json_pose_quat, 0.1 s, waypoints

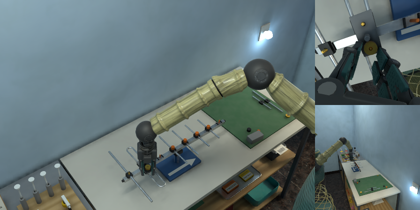R 765 241 950, 0 0 -100, -72 -69 0, 31. Base. Camera 51 966 2231, 50 -55 -67, -74 -67 0
{"arm": {"position": [0.765, 0.241, 0.950], "rotation": [0.001, -0.920, 0.392, 0.000], "gripper": 0.031}, "base": [0.000, 0.000, 0.000]}

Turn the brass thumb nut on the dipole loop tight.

{"arm": {"position": [0.759, 0.231, 0.950], "rotation": [0.000, -0.997, 0.071, 0.000]}}
